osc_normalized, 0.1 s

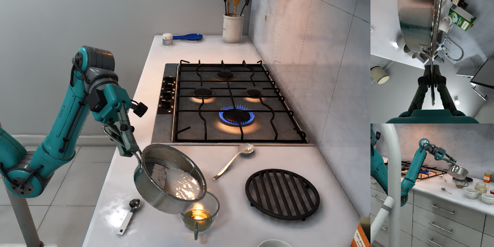R 880 -202 1118, 42 -81 -42, 69 -1 72, 5. Camera 993 -703 1462, -1 86 -50, 100 1 0

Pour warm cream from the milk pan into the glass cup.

[0.000, 0.000, 0.000, 0.000, 0.000, 0.000, 1.00]
